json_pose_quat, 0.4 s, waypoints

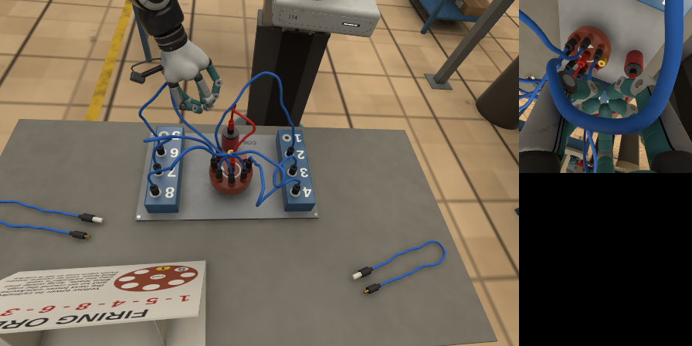R 541 -276 1047, 10 35 -93, -86 50 9, 14, tips 0 -18 143, 14 -5 141, 7 10 141, -9 11 141, -14 -5 141. Base. Camera 1037 -193 1537, -54 9 -84, -2 99 12
{"arm": {"position": [0.541, -0.276, 1.047], "rotation": [0.133, -0.482, 0.856, 0.130], "gripper": 0.014, "thumb": [0.000, -0.018, 0.143], "index": [0.014, -0.005, 0.141], "middle": [0.007, 0.010, 0.141], "ring": [-0.009, 0.011, 0.141], "little": [-0.014, -0.005, 0.141]}, "base": [0.000, 0.000, 0.000]}

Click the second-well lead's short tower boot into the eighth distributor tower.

{"arm": {"position": [0.526, -0.289, 1.094], "rotation": [0.151, -0.507, 0.843, 0.095], "gripper": 0.052, "thumb": [0.000, -0.039, 0.147], "index": [0.031, -0.010, 0.146], "middle": [0.018, 0.026, 0.146], "ring": [-0.019, 0.025, 0.146], "little": [-0.030, -0.010, 0.147]}}
